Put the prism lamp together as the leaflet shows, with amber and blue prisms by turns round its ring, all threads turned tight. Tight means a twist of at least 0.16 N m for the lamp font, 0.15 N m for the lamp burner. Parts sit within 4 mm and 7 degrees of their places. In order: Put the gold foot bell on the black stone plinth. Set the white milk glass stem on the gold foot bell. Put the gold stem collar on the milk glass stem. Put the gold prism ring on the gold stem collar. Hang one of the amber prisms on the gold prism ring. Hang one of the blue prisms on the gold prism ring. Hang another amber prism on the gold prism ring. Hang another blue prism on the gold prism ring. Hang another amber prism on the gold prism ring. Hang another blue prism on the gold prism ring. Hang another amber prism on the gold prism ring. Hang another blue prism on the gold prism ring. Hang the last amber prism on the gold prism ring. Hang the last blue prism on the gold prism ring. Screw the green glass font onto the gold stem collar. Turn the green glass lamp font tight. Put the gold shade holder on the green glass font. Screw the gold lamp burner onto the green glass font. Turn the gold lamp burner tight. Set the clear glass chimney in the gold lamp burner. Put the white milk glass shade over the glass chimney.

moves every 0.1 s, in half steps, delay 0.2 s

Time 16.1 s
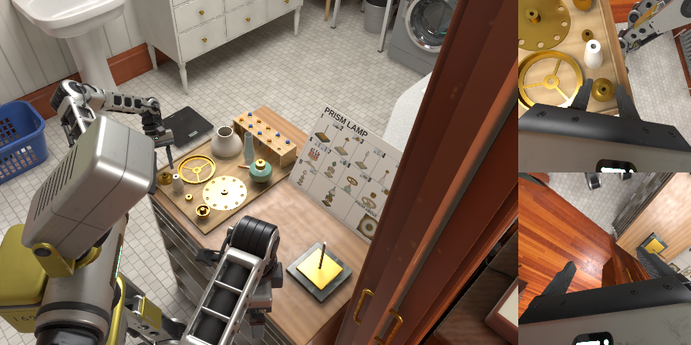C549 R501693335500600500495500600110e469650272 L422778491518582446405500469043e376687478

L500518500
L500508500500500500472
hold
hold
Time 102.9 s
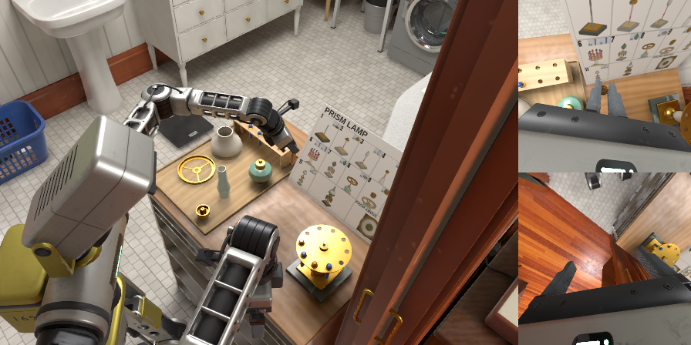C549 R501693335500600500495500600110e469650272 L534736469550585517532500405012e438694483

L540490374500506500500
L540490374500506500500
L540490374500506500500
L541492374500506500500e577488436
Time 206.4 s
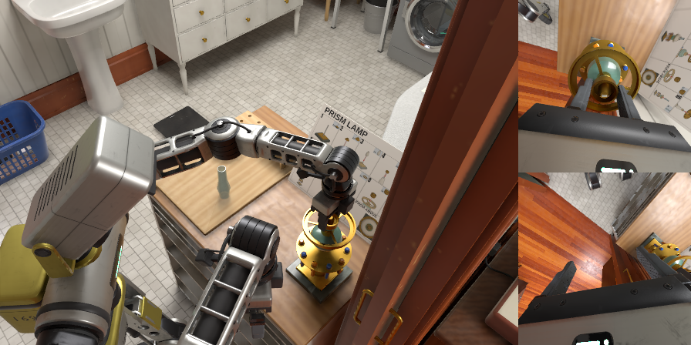C549 R501693335500600500495500600110e469650272 L546724402500600502571499571044e483681433

L502500500500600500500
L502500500500622500500
L502500500500622500500
L500500500500622500500
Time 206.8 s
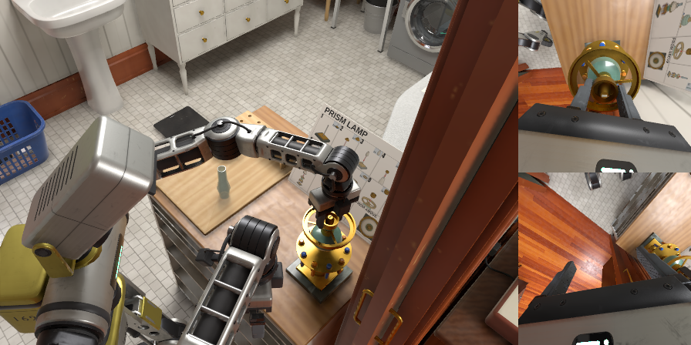C549 R501693335500600500495500600110e469650272 L546724402501600502599499510044e483681434

L500500500500622500500
L500500500500624500500
L500500500500624500500
L500500500500622500500
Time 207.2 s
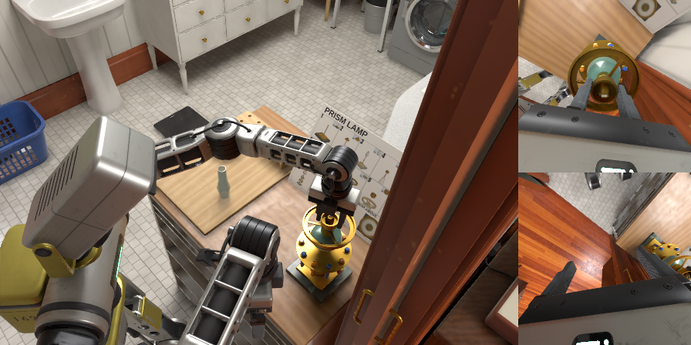C549 R501693335500600500495500600110e469650272 L547724402502600501577499437044e483682435

L498500500500622500500
L498500500500622500500
L498500500500622500500
L498500500500622500500
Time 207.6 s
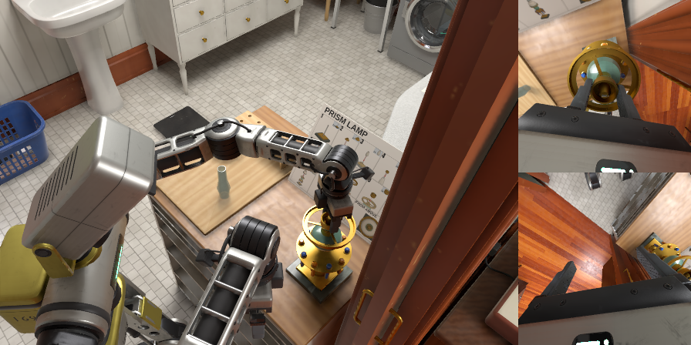C549 R501693335500600500495500600110e469650272 L547724402502600499488499401044e483683435

L498500500500624500500
L498500500500624500500
L498500502500622500500
L498500502500622500500
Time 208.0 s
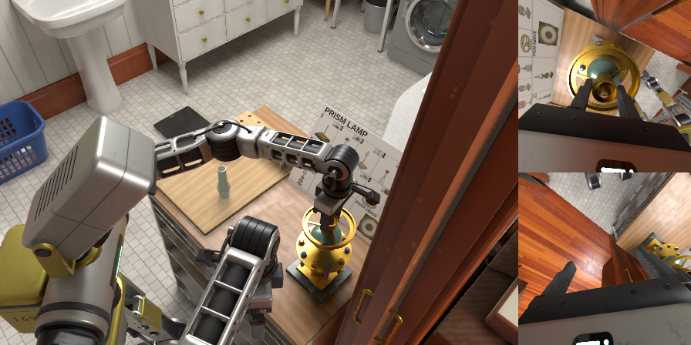C549 R501693335500600500495500600110e469650272 L547724401500600498415499448044e483683434

L498500502500622500500
L498500502500622500500
L498500504500622500500
L498500504500622500500
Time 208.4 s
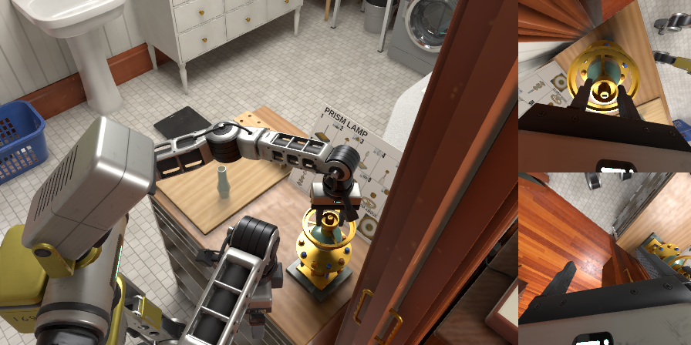C549 R501693335500600500495500600110e469650272 L546724401498600499406499534044e483683433

L500500504500622500500
L500500504500622500500
L500500504500622500500
L500500504500624500500
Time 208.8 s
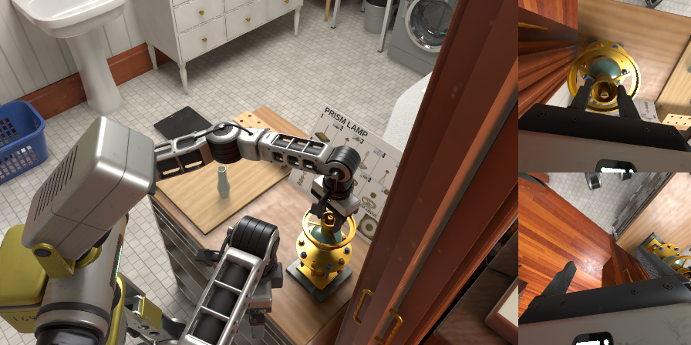C549 R501693335500600500495500600110e469650272 L546724401498600500457499590044e484683433

L500500504500616500510
L500500502500572500500
L500500500500528500500
hold
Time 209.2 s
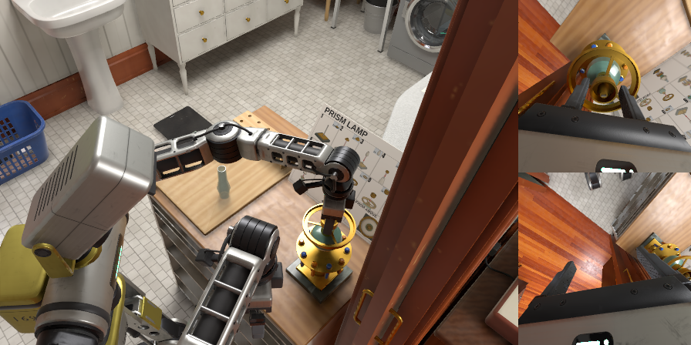C549 R501693335500600500495500600110e469650272 L546724402499600501531499595054e483684433

hold
hold
L500500498500450500500
L500500498500400500500
L500500498500378500500
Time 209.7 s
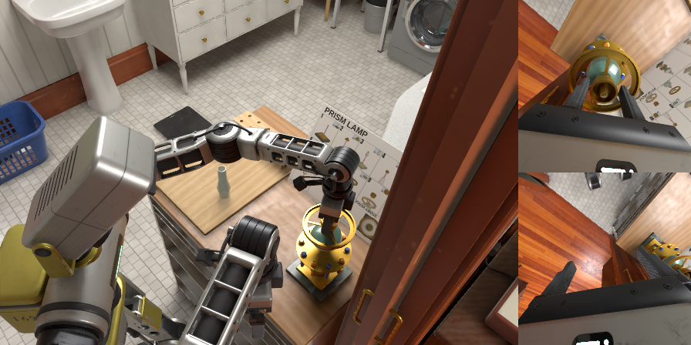C549 R501693335500600500495500600110e469650272 L546724402499600501521499598054e483684433

L502500498500378500500
L502500498500378500500
L502500500500376500500
L500500500498376500500
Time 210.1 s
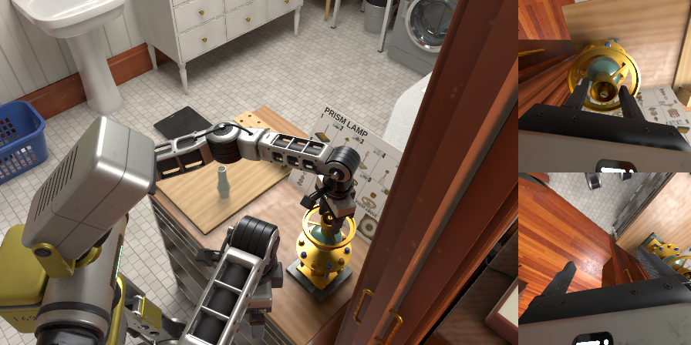C549 R501693335500600500495500600110e469650272 L546724402498600500446499584054e484684432

L500500500498378500500
L502500500500378500500
L502500500500378500500
L502500502500378500500
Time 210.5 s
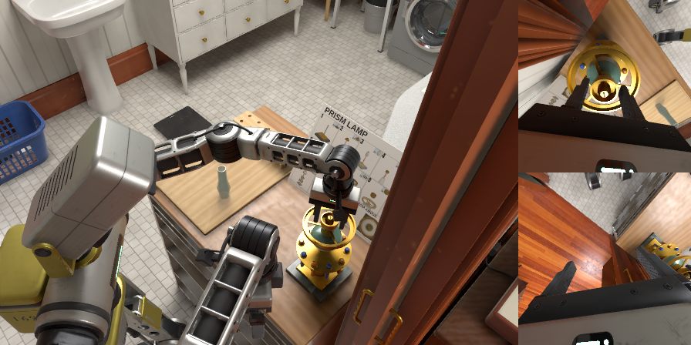C549 R501693335500600500495500600110e469650272 L546724402498600498401499510054e483684434

L500500502500376500500
L500500502500376500500
L502500502500378500500
L502500502500378500500
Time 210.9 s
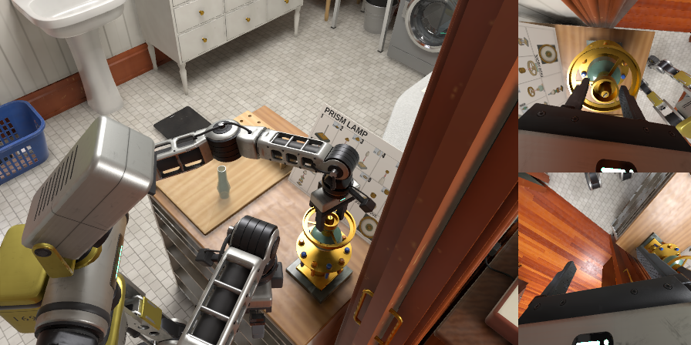C549 R501693335500600500495500600110e469650272 L547724402501600498439499421054e483684435

L500500500500378500500
L498500500500378500500e498488502
L498500502500376500500
L498498502500376500500
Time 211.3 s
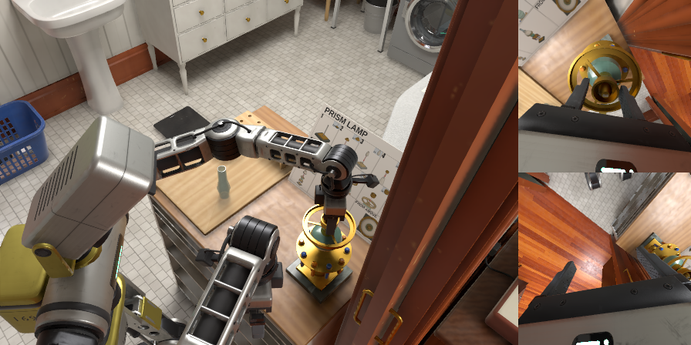C549 R501693335500600500495500600110e469650272 L547724402502600499523499403054e483683436

L500500500500378500500
L500500500500378502500
L498500500500378502500
L498500500500378500500
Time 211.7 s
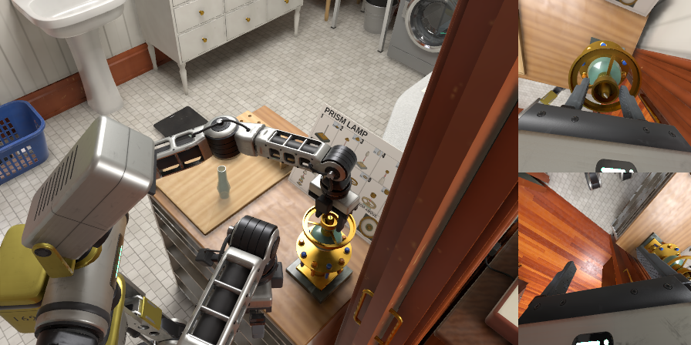C549 R501693335500600500495500600110e469650272 L547724402502600501585499448054e483682435

L498500500500378500500
L498500500500376500500
L498500498500384500478
L500500498500428500500
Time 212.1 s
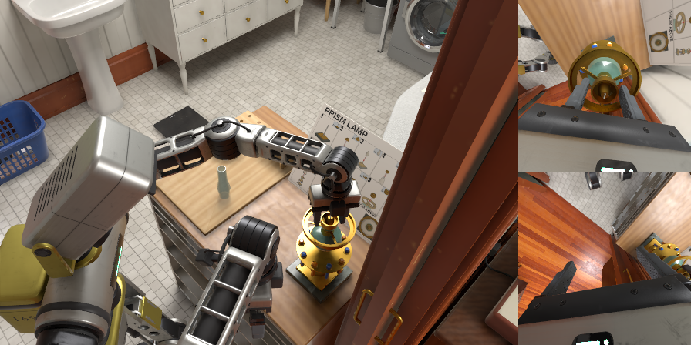C549 R501693335500600500495500600110e469650272 L546724402500600502590499544054e483681434

L500500500500474500500
L500500500500496500500
hold
hold
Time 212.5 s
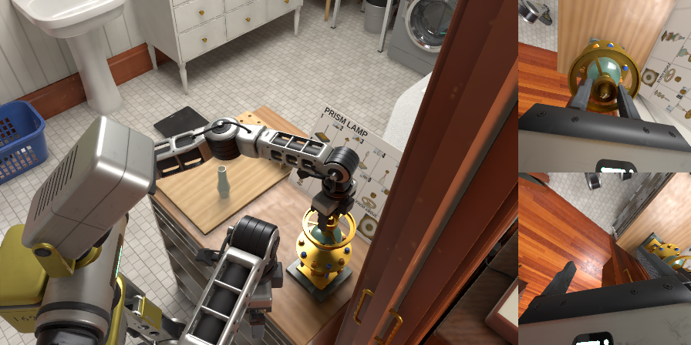C549 R501693335500600500495500600110e469650272 L546724402499600502571499571044e483681433

L502500500500550500500
L502500500500600500500
L502500500500620500500
L502500500500622500500
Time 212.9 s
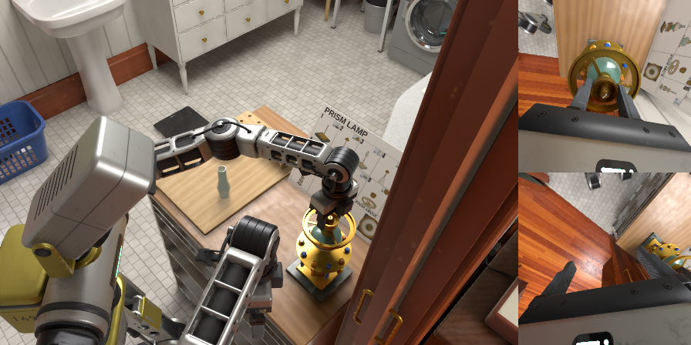C549 R501693335500600500495500600110e469650272 L546724402500600502591499542044e483681434

L500500500500624500500
L500500500500622500500
L500500498500622500500
L500500498500622500500
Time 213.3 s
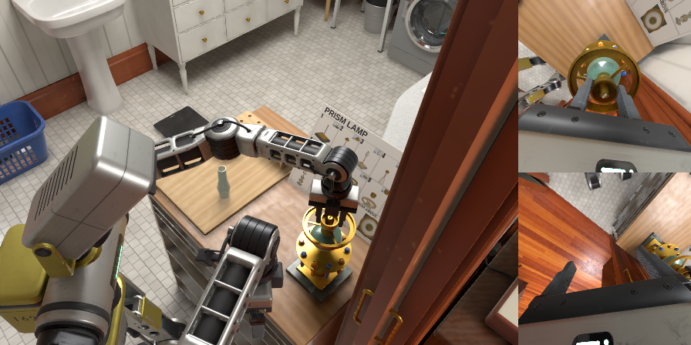C549 R501693335500600500495500600110e469650272 L547724402502600501584499446044e483682435

L500500498500624500500
L498500498500624500500
L498500500500622500500
L498500500500622500500
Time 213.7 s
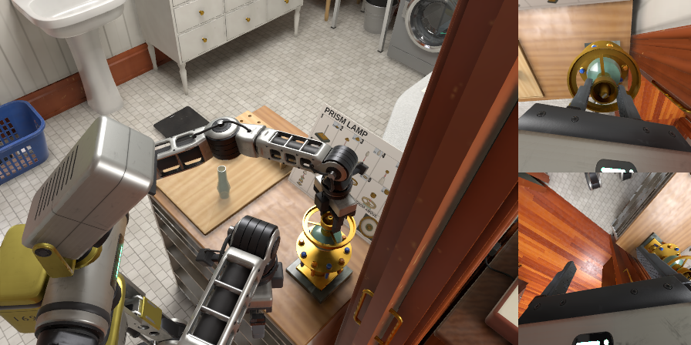C549 R501693335500600500495500600110e469650272 L547724402502600499510499401044e483682435

L496500500500622500500
L496500500500622500500
L496500502500622500500
L496500502500622500500
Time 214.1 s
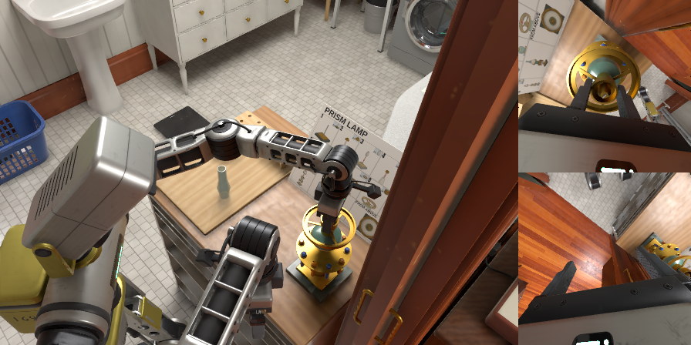C549 R501693335500600500495500600110e469650272 L547724401501600498437499422044e483683435

L496500502500622500500
L498500504502622500500
L498500504502622500500
L498500504500622500500
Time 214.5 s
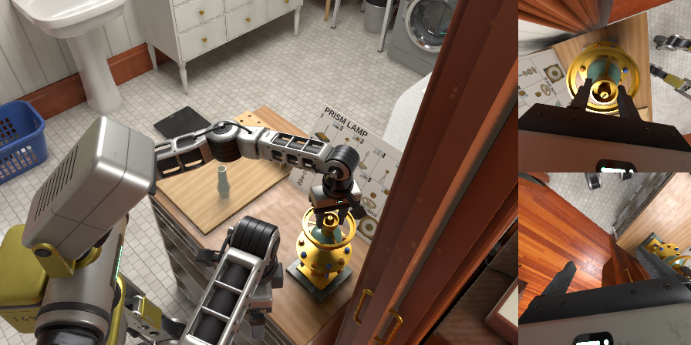C549 R501693335500600500495500600110e469650272 L546724401499600498400499501044e483683434

L498500504500622500500
L498500504500622500500
L500500504500622500500
L500500504500624500500
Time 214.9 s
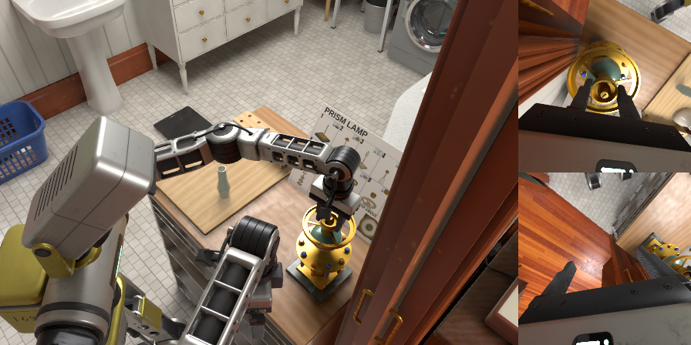C549 R501693335500600500495500600110e469650272 L546725401497600500447499585044e484684433

L500500504500624500500
L502500504500614500510
L502500502500572500509
L500500500500528500500
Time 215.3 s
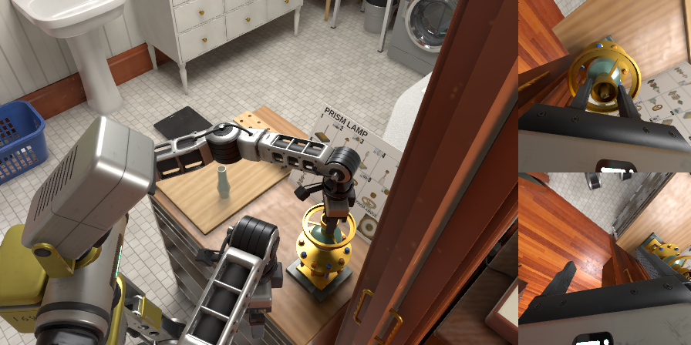C549 R501693335500600500495500600110e469650272 L546725402498600502528499596054e484684433

hold
hold
hold
hold
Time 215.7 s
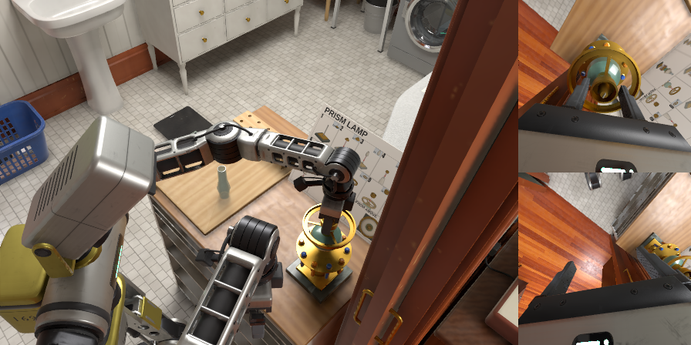C549 R501693335500600500495500600110e469650272 L546725402498600502533499595053e484684433

hold
L500500500500450500500
L500500498500400500500
L500500498500380500500
L500500498500378500500
L502500500500376500500
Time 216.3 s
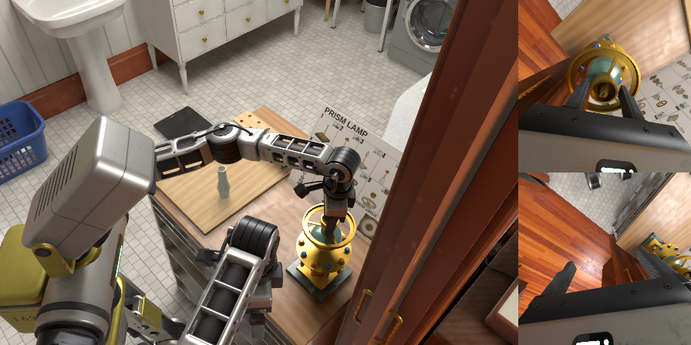C549 R501693335500600500495500600110e469650272 L546725402498600501487499599053e484684432

L502500500500376500500
L502500498500378500500
L502500500500378500500
L502500500500378500500
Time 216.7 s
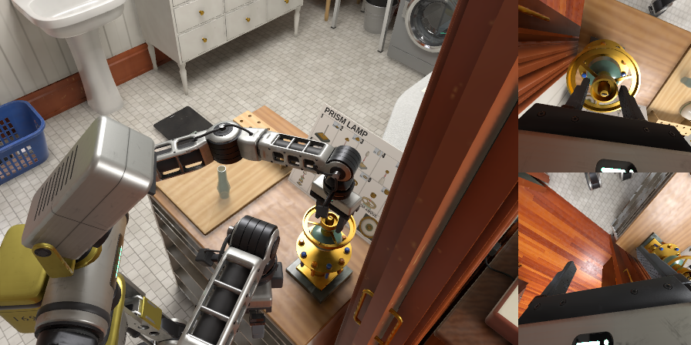C549 R501693335500600500495500600110e469650272 L546724401498600499409499542053e484684433

L500500500500378500500
L500500500500378500500
L502500502500376500500
L502500502500376500500
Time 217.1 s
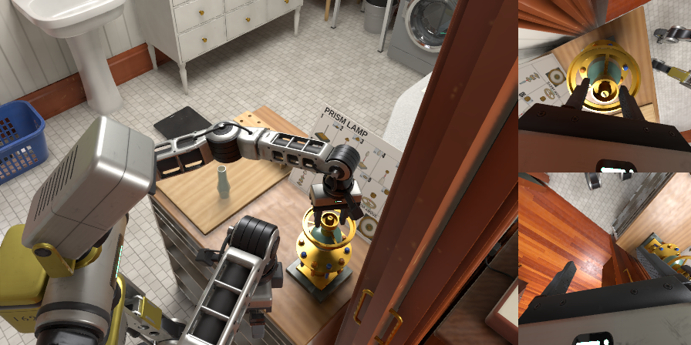C549 R501693335500600500495500600110e469650272 L546724401499600497406498466053e483684434

L500500502502378500500
L500500502502378500500
L500500502500378500500
L500500500500378500500
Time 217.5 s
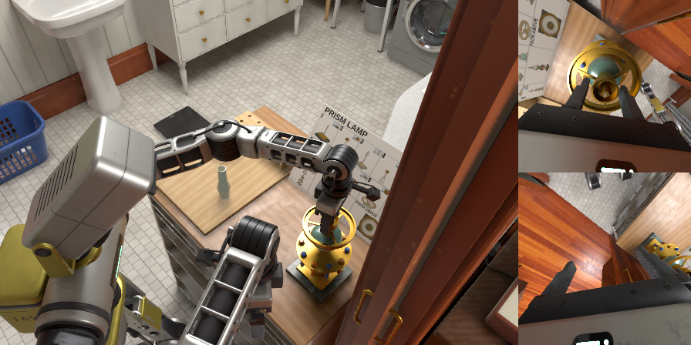C549 R501693335500600500495500600110e469650272 L547725402502600499479499402053e483684435

L500500500500378500500
L498500500500376500500e498490500
L498500502500376500500
L498500502500378500500
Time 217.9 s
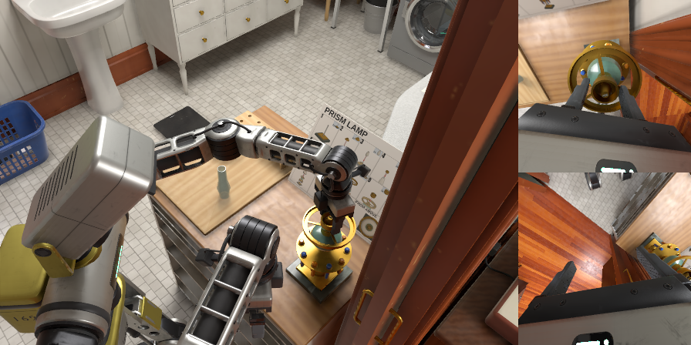C549 R501693335500600500495500600110e469650272 L547725402502600500563499423053e483683435

L498500500500378500500
L498500498500378500500
L498500498500378500500
L500500500500378500500
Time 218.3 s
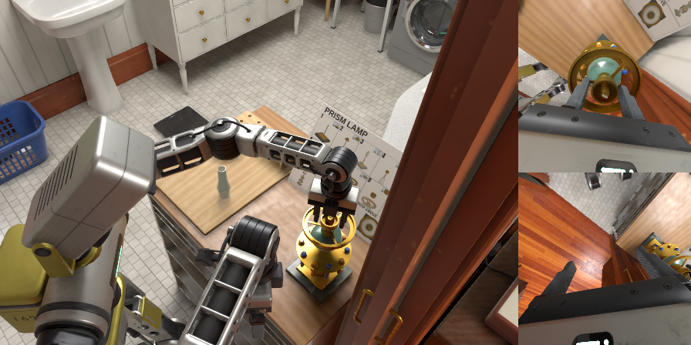C549 R501693335500600500495500600110e469650272 L546725402501600502600499501053e483682435

L500500500500384500485
L500500500500426500500
L500500500500472500500
hold
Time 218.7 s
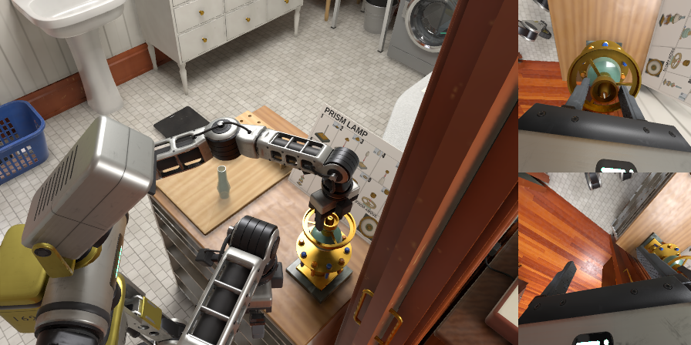C549 R501693335500600500495500600110e469650272 L546725402499600502572499570044e483681433

L500500500500500500491
hold
hold
L500500500500550500500
L500500502500598500500
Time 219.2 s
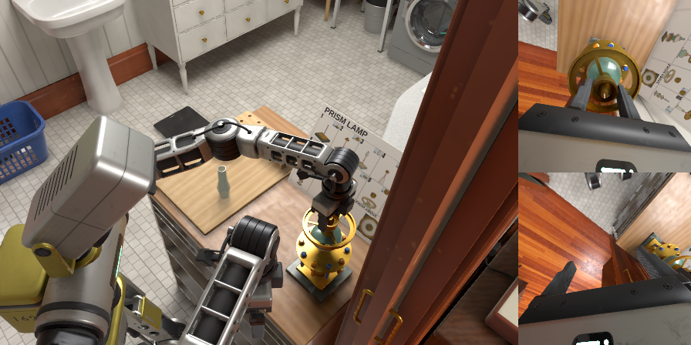C549 R501693335500600500495500600110e469650272 L546725402499600502570499571044e483681433

L502500500500616500500
L502500500500616500500
L500500500500618500500
L500500500500620500500
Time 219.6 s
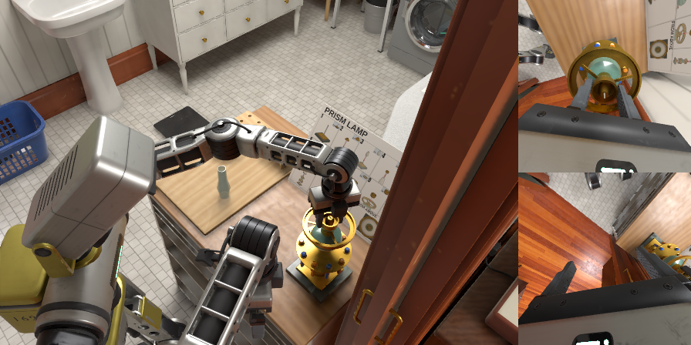C549 R501693335500600500495500600110e469650272 L546725402501600502600499502044e483682434

L500500500500618500500
L500500500500618500500
L500500500500618500500
L500500500500618500500
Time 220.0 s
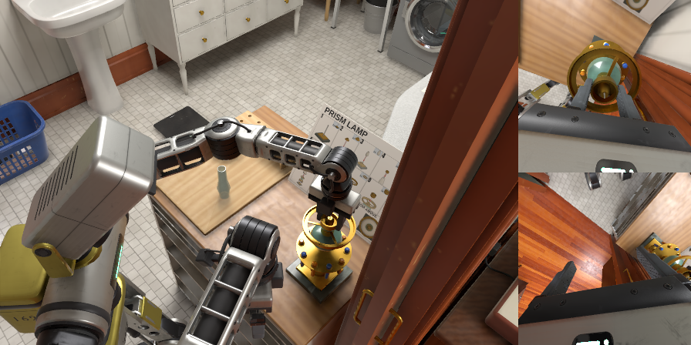C549 R501693335500600500495500600110e469650272 L547725402502600500558499418044e483683435

L498500500500618500500
L498500500500618500500
L498500500500618500500
L498500500500618500500
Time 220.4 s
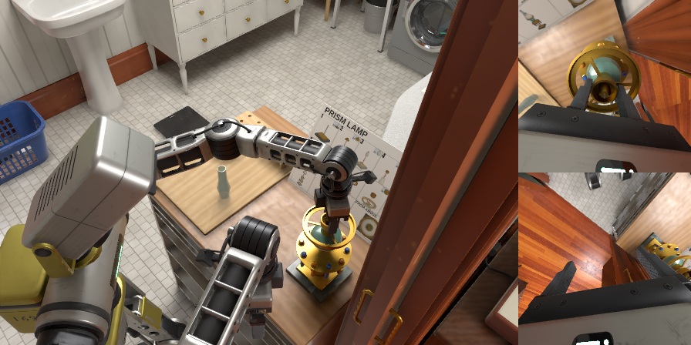C549 R501693335500600500495500600110e469650272 L547725402502600498486499401044e483683435

L498500500500618500500
L498500502500618500500
L498500502500618500500
L498500502500618500500
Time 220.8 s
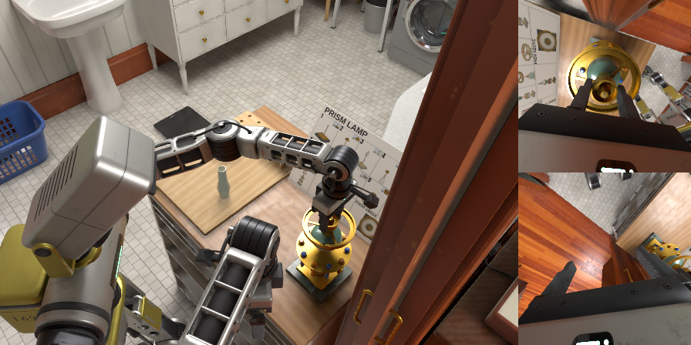C549 R501693335500600500495500600110e469650272 L547725401500600498416499446044e483684434

L498500502500618500500
L498500502500618500500
L498500504500618500500
L498500504500614500500
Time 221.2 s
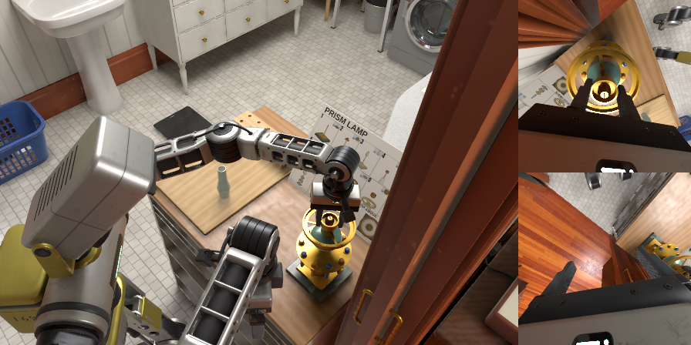C549 R501693335500600500495500600110e469650272 L546725401498600498404499529044e483684433

L500500504500590500500
L500500502500564500500
L500500502500550500500
L500500502500546500500
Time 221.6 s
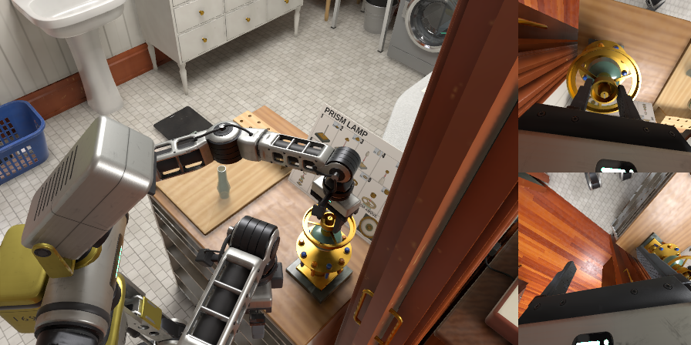C549 R501693335500600500495500600110e469650272 L546725401498600500443499582044e484684433

L500500502500546500500
L500500502500548500500
L500500502500548500500
L500500502500544500500
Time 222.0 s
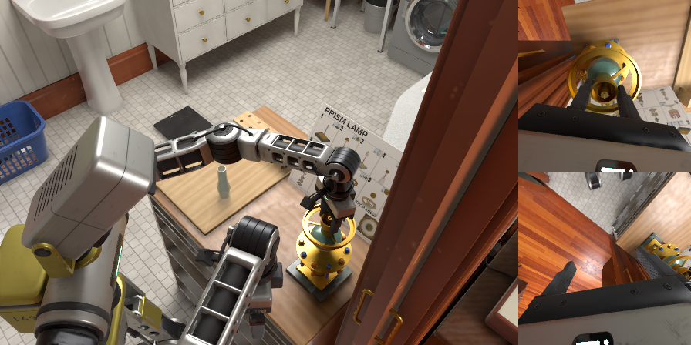C549 R501693335500600500495500600110e469650272 L546725402498600501475499597044e484684433

L500500502500528500500
L500500502500512500500
hold
hold
